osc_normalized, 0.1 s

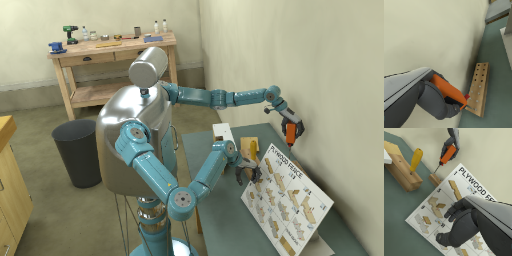R 484 -113 167, 0 0 -100, 90 44 0, 40, tips 15 19 124, 21 74 126, 4 74 125. L 696 209 208, 0 1 -100, -95 32 0, 36, tips 15 -21 124, 22 -72 125, 4 -72 125. Base. Camera 489 -1272 1055, -16 87 -47, 99 14 -8

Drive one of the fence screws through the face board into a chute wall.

[0.000, 0.000, 0.000, 0.000, 0.000, 0.000, 0.16, 0.000, 0.000, 0.000, 0.000, 0.000, 0.000, 0.000, 0.000, 0.000, 0.000, 0.000, 0.000, 0.000, 0.000, 0.000, 0.56, 0.000, 0.000, 0.000, 0.000, 0.000, 0.000, 0.000, 0.000, 0.000, 0.000, 0.000, 0.000]
